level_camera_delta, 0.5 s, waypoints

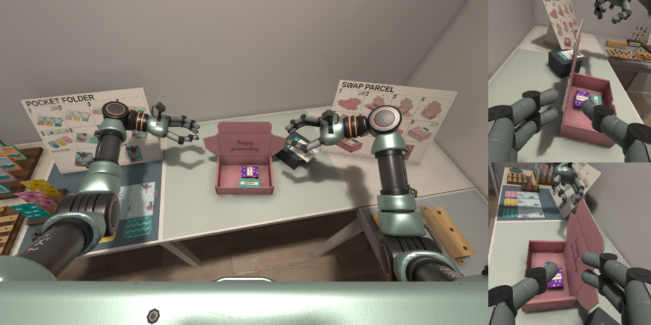R 146 478 420, -86 46 22, 12 -24 96, 25, tips 0 -22 146, 12 21 147, -12 21 147. L -173 533 481, 92 39 8, 13 -10 -99, 25, tips 0 21 145, 12 -20 146, -12 -20 146. Base. Head 0 56. Camera 1545, 0 83 56, 100 0 0

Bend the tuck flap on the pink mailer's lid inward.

R470520560500500500499t500500500i500500500m500500500 L540520500500500500501t500500500i500500500m500499500 B500500500
